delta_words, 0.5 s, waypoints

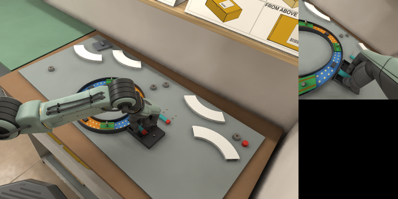R 0 698 534, -10 99 -10, 70 14 70, 4, tips 19 40 149, 21 73 150, 8 53 83, -13 50 74. Base. Camera 1510, 4 72 69, 100 -5 0

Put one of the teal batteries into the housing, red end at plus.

R down 8 tipaway 0 close 4t501504499i500495499m500500501r500499501 B500500500
